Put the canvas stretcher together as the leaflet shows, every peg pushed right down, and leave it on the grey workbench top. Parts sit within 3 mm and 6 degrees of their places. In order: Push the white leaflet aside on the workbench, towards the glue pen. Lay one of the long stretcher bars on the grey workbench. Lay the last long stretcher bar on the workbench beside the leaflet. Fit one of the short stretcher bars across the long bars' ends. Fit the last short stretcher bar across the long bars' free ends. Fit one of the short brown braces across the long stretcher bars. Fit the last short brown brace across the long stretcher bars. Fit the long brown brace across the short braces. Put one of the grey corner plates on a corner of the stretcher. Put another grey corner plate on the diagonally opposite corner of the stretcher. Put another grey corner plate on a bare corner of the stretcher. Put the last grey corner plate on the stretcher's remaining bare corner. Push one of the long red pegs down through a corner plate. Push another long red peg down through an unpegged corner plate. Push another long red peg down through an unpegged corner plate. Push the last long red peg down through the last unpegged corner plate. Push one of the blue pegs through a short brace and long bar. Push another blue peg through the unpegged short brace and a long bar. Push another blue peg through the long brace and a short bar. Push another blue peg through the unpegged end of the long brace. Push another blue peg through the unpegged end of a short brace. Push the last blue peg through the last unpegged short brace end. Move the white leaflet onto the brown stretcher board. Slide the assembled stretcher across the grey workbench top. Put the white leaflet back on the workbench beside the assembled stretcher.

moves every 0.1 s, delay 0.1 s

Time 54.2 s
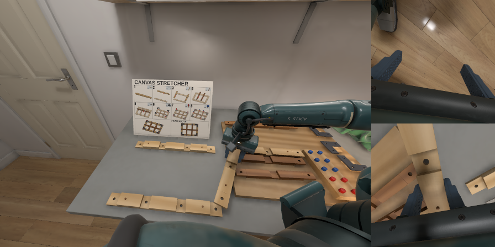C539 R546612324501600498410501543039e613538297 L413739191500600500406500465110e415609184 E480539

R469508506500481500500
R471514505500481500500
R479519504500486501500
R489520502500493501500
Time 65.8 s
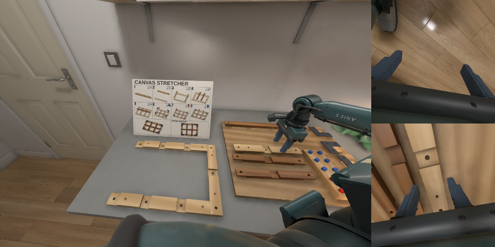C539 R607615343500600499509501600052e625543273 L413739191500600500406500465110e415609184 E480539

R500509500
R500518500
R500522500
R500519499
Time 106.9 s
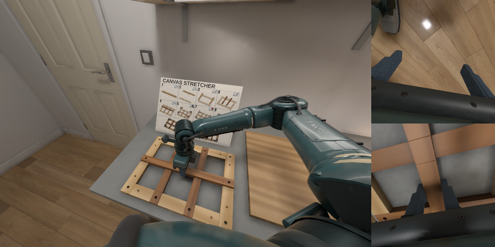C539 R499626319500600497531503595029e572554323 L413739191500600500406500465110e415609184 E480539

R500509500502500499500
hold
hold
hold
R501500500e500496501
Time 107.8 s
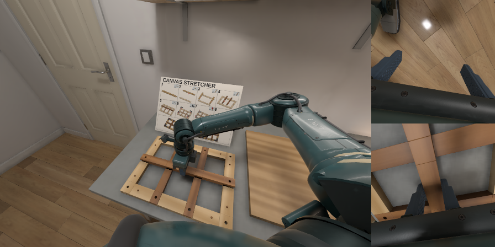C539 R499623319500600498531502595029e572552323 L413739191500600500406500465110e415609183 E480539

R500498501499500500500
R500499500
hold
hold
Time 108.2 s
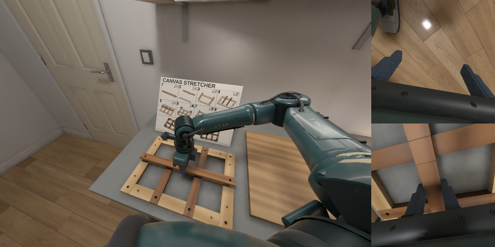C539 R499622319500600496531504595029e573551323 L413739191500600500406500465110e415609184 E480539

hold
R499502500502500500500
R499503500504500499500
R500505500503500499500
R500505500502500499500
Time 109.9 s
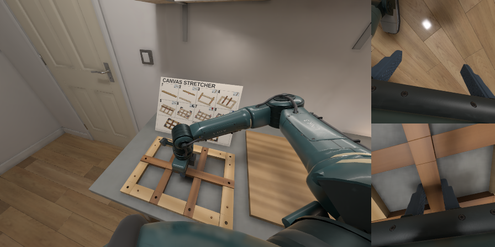C539 R499627319502600504531495595029e570553323 L413739191500600500406500465110e415609184 E480539

R501503500497500501500
R500503500498500501500
R500502500499500500500
hold
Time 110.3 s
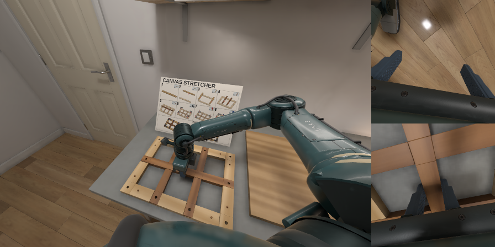C539 R499628319501600500531499595029e571554323 L413739191500600500406500465110e415609184 E480539

hold
R500501500500500500516
hold
hold
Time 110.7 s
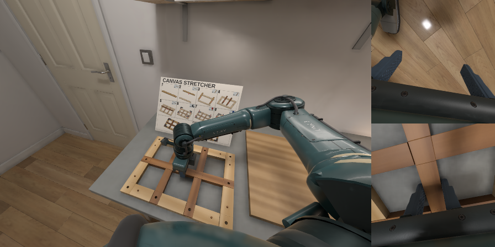C539 R499628319501600500531500595036e571554323 L413739191500600500406500465110e415609184 E480539

hold
R500497500
R500487500
R502475500
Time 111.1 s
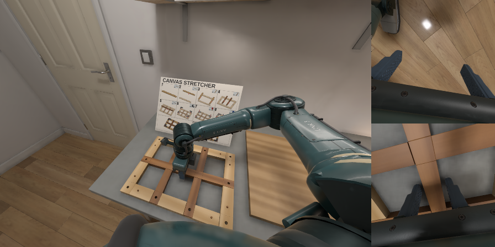C539 R499627319501600500531500595045e571554323 L413739191500600500406500465110e415609184 E480539

R512466500
R524462501
R538471502
R547482503e547486480
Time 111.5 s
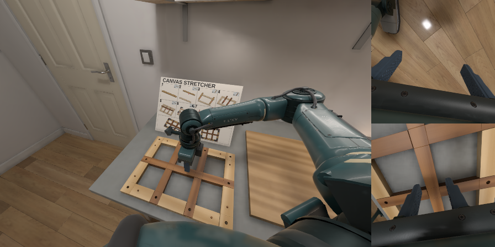C539 R506613319501600500531499595045e578548321 L413739191500600500406500465110e415609184 E480539

R552492503
R554498502
R553500502
R553500503
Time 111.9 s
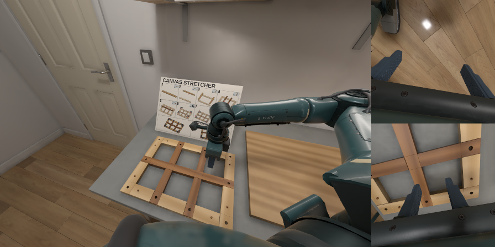C539 R529610320500600500531500595045e599544310 L413739191500600500406500465110e415609184 E480539

R553500503
R553500502
R552500501
R553500499
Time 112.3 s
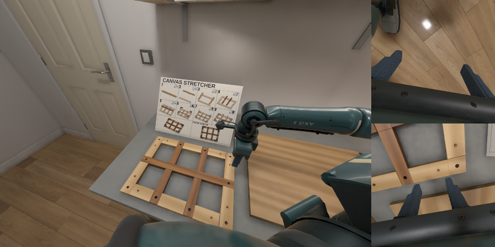C539 R551610321500600500531500595045e616543291 L413739191500600500406500465110e415609184 E480539

R553500495
R553500492
R552500490e514499450
R552500488e511500450
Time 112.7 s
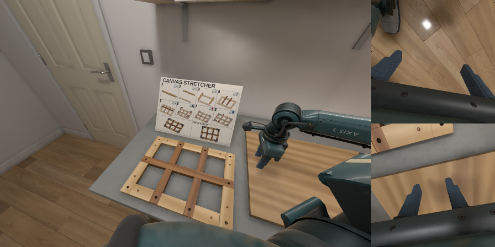C539 R574609318500600500531500595045e626542270 L413739191500600500406500465110e415609184 E480539

R550500485499500500500e507499451
R550501482e504498453
R550501481e500499456
R550500480e497498458
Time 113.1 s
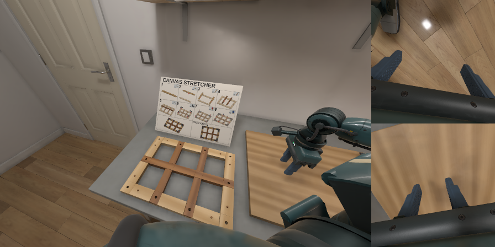C539 R596609311500600499531501595045e629541248 L413738191500600500406500465110e415609183 E480539

R549500480e496498463
R549500481e495498468
R550500481e493499473
R550500481e494498477
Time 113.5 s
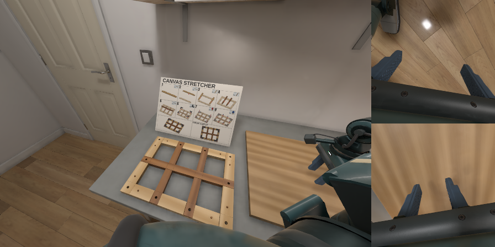C539 R617610303500600499531501595045e628541232 L413739191500600500406500466110e415609184 E480539

R549500481e495499482
R550500481e495500486
R549500481e496500489
R550500480e498501493
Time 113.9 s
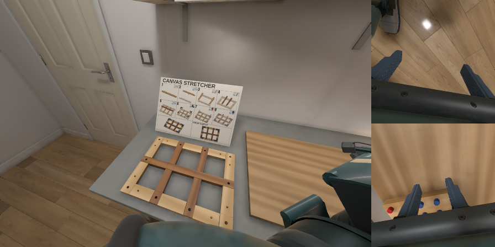C539 R639610294499600500531501595045e625541223 L413739191500600500406500465110e415609184 E480539

R550499481e499501497
R550500481e500502501
R549500481e502503505
R549500481e503503509
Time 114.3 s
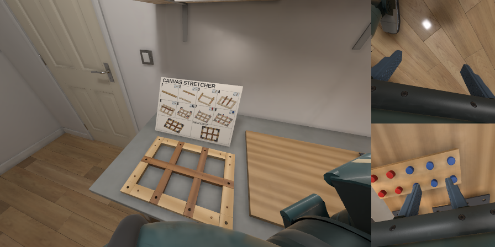C539 R660610286499600500531500595045e624541221 L413739191500600500406500465110e415609184 E480539

R549500481e504504513
R548501482e506505518
R545502482e507505522
R539503485e507506524
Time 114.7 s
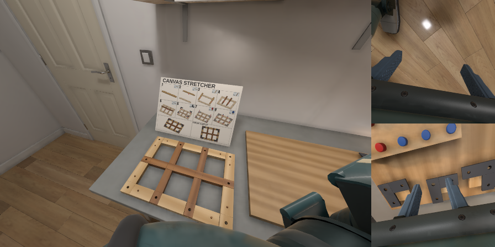C539 R681610277499600500531500595045e626543227 L413739191500600500406500465110e415609184 E480539

R528506490
R517510495499500499500
R507507499
hold
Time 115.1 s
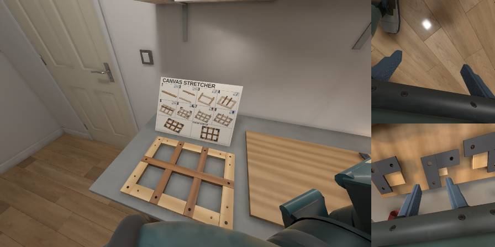C539 R692613273500600499531501595045e628546235 L413739191500600500406500465110e415609184 E480539

R500500500
hold
R500502500
R500509500
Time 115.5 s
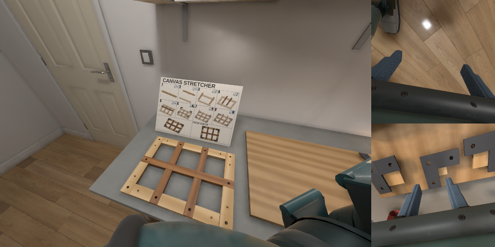C539 R692613273500600499531501595045e628546236 L413739191500600500406500465110e415609184 E480539

R500517499
R500521500
R500519500
R500511500
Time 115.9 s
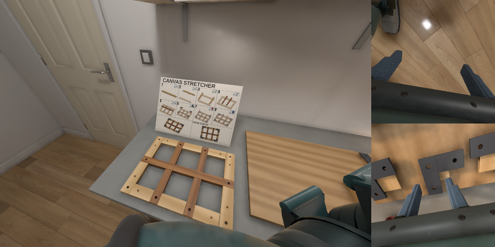C539 R692620273500600499531501595045e628549237 L413739191500600500406500465110e415609184 E480539

R500504500
hold
hold
R500500500500500500460
R500500500500500500460
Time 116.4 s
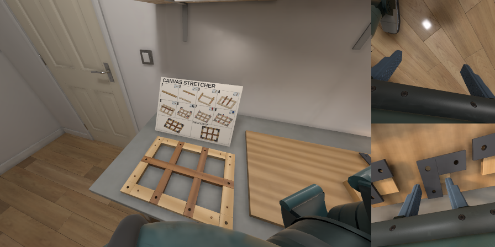C539 R692622273500600499531501595045e628550238 L413739191500600500406500465110e415609184 E480539

R500500500500500500460
R500500500500500500465
hold
hold
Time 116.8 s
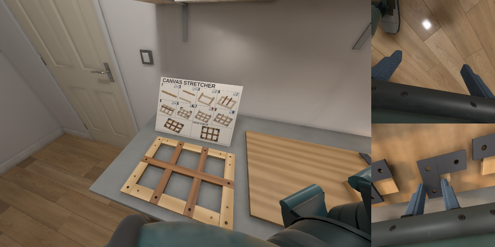C539 R692622273500600499531501595029e628550238 L413739191500600500406500465110e415609184 E480539

R500498500
R497487501
R492477503
R477477508e495487475
R461482513e494489470
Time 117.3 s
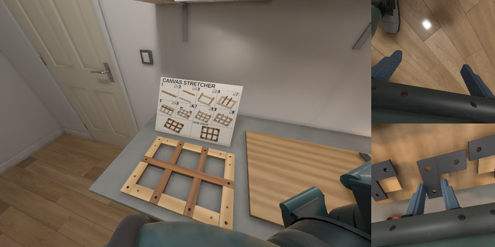C539 R690617274500600499531501595029e628547235 L413739191500600500406500465110e415609184 E480539

R452489516e493490472
R449495518500501501500e494492478
R448499519501505501500e495495484
R448500518501510501500e496496488
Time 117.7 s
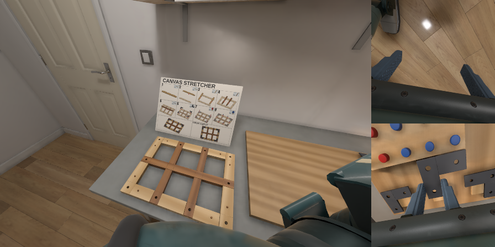C539 R672612280501600499532501595029e625543223 L413739191500600500406500465110e415609184 E480539

R449500518500512501500e497497493
R449501518500512501500e499498498
R448501519500513501500e501498502
R449500518500513501500e502499505
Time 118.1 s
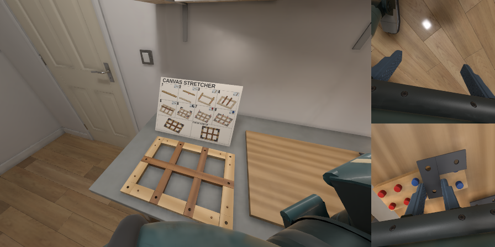C539 R649611288500600499546501589029e624541220 L413739191500600500406500465110e415609184 E480539

R449500518500512501500e503500509
R449501518500512500500e505501512
R449501518500512500500e505502517
R449500518500512501500e506502521
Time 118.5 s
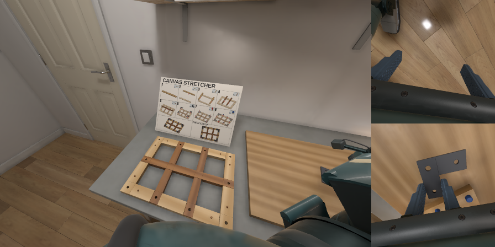C539 R627612296500600499562501578029e625541223 L413739191500600500406500465110e415609184 E480539

R449500518500513501500e507503526
R450500518500513500500e507503531
R449500518501512500500e506502536
R448500518501512500500e503503541
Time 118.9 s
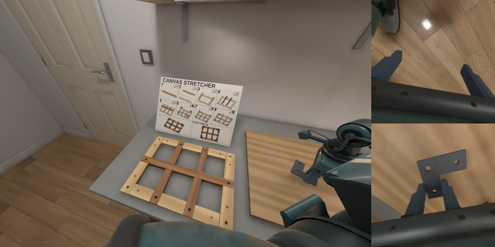C539 R606612304500600499575501566029e628542235 L413738191500600500406500465110e415609183 E480539

R449500518500513501500e502504546
R450500519500513501500
R450500518500512500500
R449500518500512500500
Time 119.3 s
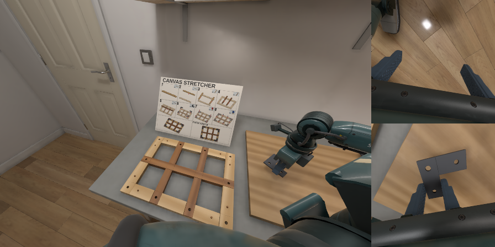C539 R584612312500600499586501551029e629543254 L413739191500600500406500465110e415609184 E480539

R449500518500513500500
R448500518501513501500
R449499518501512501500
R450499518500512500500
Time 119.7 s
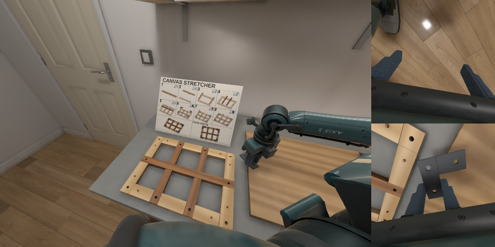C539 R562612320500600499594500535029e623543279 L413739191500600500406500465110e415609183 E480539

R450500518500513500500e465498552
R449500518500513500500e462496547
R449500518501512501500
R449500518501512501500
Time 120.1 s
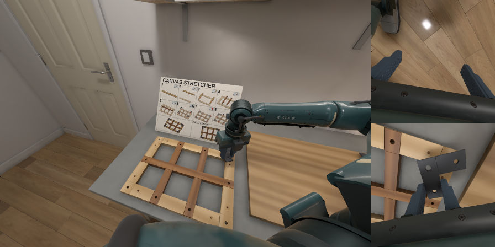C539 R540612328501600499599499517029e608542302 L413739191500600500406500465110e415609184 E480539

R449500518500512500500
R448500518500512500500
R449500518501512501500
R450499518501512501500
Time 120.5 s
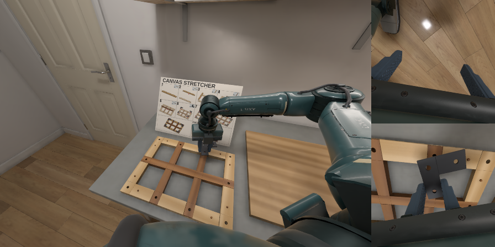C539 R518612336501600498600499499029e589543317 L413739191500600500406500465110e415609184 E480539

R449500518500513500500e448499518
R450500518500512500500
R449499519501512500500
R449500519501511501500
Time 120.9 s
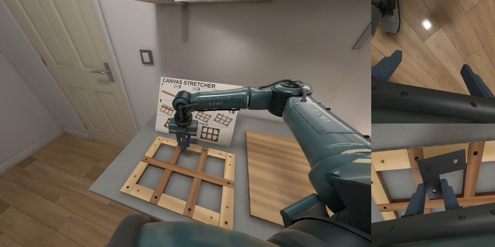C539 R496612344501600498598499480029e567544325 L413739191500600500406500465110e415609184 E480539

R450502518501507501500
R451505518
R456510516
R463516514
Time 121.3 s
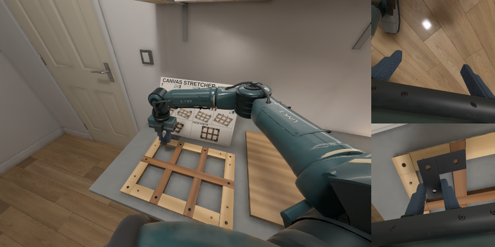C539 R474613351501600499595499469029e543546326 L413739191500600500406500465110e415609184 E480539

R478520509
R493520504
R500513502
R501505502500500500500
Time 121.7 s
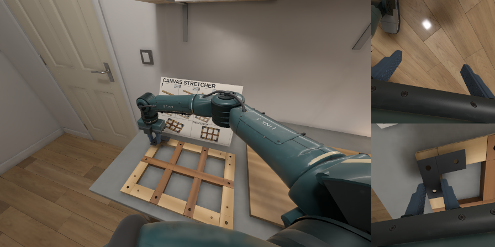C539 R463620355500600499595499470029e529551322 L413739191500600500406500465110e415609184 E480539

hold
hold
R501501500501500499500
R500503500502500498500
